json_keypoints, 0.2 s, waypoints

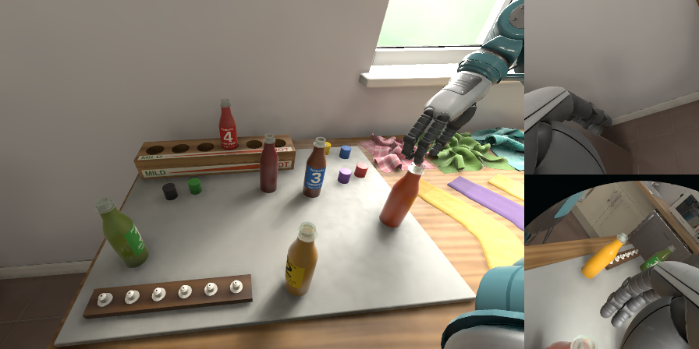R 312 -511 209, 1 5 -100, 18 98 5, 43, tips 15 18 124, 24 76 125, 6 76 125. L 402 398 323, 0 0 -100, -100 0 0, 96, tips 15 12 123, 21 -106 124, 4 -106 125. Base. Head -36 39. Camera 194 -50 447, 63 -45 -63, -58 -81 0
{"right": {"points": [310.8, -517.1, 328.4, 306.3, -541.8, 206.9, 317.7, -479.9, 210.3], "thumb": [14.9, 17.8, 124.4], "index": [23.8, 75.6, 125.3], "middle": [6.3, 76.1, 125.2]}, "left": {"points": [402.2, 398.1, 442.7, 344.4, 398.0, 322.6, 460.4, 397.9, 322.8], "thumb": [15.2, 12.0, 123.1], "index": [21.2, -105.7, 124.2], "middle": [4.1, -106.2, 125.3]}, "base": [0.0, 0.0, 0.000], "head": [-0.620, 0.676]}

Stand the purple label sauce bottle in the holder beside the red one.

{"right": {"points": [310.2, -517.9, 304.4, 305.7, -542.4, 182.9, 317.2, -480.9, 186.3], "thumb": [15.6, 17.7, 123.8], "index": [23.8, 75.6, 125.2], "middle": [6.3, 76.1, 125.1]}, "left": {"points": [402.2, 398.0, 442.7, 344.4, 397.8, 322.6, 460.4, 397.8, 322.8]}, "base": [-0.1, 0.2, 0.000]}
